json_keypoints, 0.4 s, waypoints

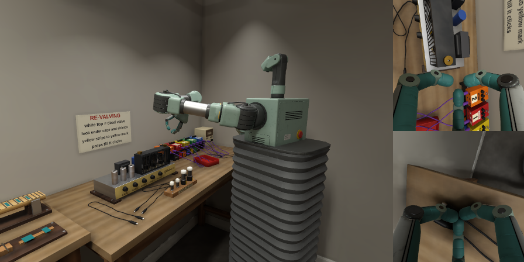R 529 -412 2, 2 -34 -94, -5 94 -34, 5, tips 0 -9 127, 10 4 130, -10 5 131. L 510 316 262, 37 45 -82, 52 63 58, 19, tips 0 18 132, 16 -9 132, -15 -9 132. Base. Camera -562 928 482, 79 -59 -17, -60 -80 1
{"right": {"points": [526.1, -370.8, 114.3, 529.3, -423.9, 6.0, 528.1, -400.4, -2.7], "thumb": [0.0, -9.4, 127.0], "index": [9.9, 4.4, 130.1], "middle": [-9.9, 5.4, 130.5]}, "left": {"points": [465.5, 262.6, 359.5, 519.8, 328.5, 272.9, 499.3, 303.8, 250.2], "thumb": [0.0, 17.7, 132.4], "index": [15.6, -8.7, 132.4], "middle": [-15.0, -8.8, 132.2]}, "base": [0.0, 0.0, 0.000]}

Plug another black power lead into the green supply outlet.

{"right": {"points": [526.1, -371.2, 125.8, 528.6, -421.8, 16.6, 527.7, -403.1, 9.7], "thumb": [0.0, -2.5, 126.4], "index": [-3.5, -2.3, 121.0], "middle": [4.3, -2.5, 119.9]}, "left": {"points": [466.4, 261.9, 359.3, 520.8, 327.9, 272.8, 500.0, 303.0, 249.9], "thumb": [0.0, 17.8, 132.4], "index": [15.8, -8.9, 132.6], "middle": [-15.2, -9.0, 132.4]}}
